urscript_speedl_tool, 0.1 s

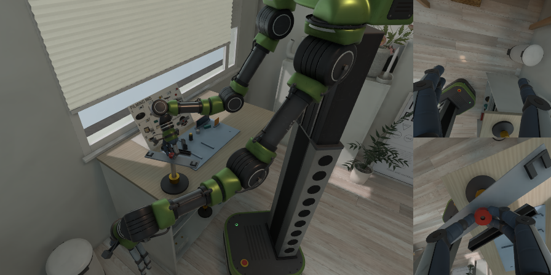R -160 792 905, 1 100 0, -63 1 78, 20, tips 0 -19 144, 12 18 146, -12 18 145. L -243 783 405, -9 100 -4, -84 -6 54, 126, tips 0 75 145, 12 -74 147, -12 -74 147. Base. Camera 1803, 1 60 80, 100 -1 0

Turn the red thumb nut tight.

speedl(in_tool([-0.001, 0.001, -0.003, 0.04, 0.04, 0.45]), a=5) # right
rq_move(245) # right
set_thumb([0.000, 0.000, 0.000]) # right
set_index([0.000, 0.000, 0.000]) # right
set_middle([0.000, 0.000, 0.000]) # right
speedl(in_tool([0.000, 0.000, 0.000, 0.00, 0.00, 0.00]), a=5) # left
rq_move(0) # left
set_thumb([0.000, 0.000, 0.000]) # left
set_index([0.000, 0.000, 0.000]) # left
set_middle([0.000, 0.000, 0.000]) # left
set_base([0.000, 0.000, 0.00])
